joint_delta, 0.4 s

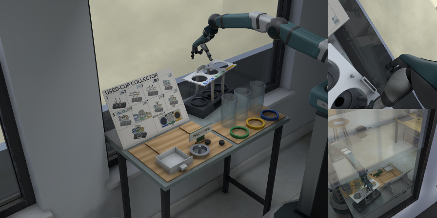R joints 89 68 34 49 -12, 81 -765 269, -12 13 -98, 18 -97 -15, 71, tips 15 -12 123, 15 105 124, 6 43 76. Torso joints 734. Base. Camera 1557 540 1077, -58 -64 -50, -73 68 -3

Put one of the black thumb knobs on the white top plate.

R496467563469499484t500516502i500483502m500500498 B500500500
